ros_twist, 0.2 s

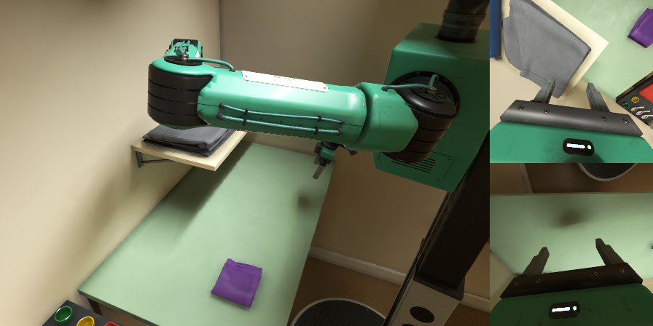R 371 -240 195, 25 8 -96, -34 94 -1, 96. L 682 154 520, 23 -22 -95, -49 82 -31, 64. Base. Camera 53 835 953, 44 -70 -56, -84 -54 2

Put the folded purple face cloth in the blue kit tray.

right_twist: {linear: {x: 0.000, y: 0.002, z: 0.000}, angular: {x: 0.00, y: 0.00, z: 0.00}}
right_gripper: {position: 0.096}
left_twist: {linear: {x: -0.105, y: 0.157, z: -0.020}, angular: {x: 0.06, y: 0.02, z: -0.11}}
left_gripper: {position: 0.064}
cmd_vel: {linear: {x: 0.000, y: 0.000}, angular: {z: 0.00}}
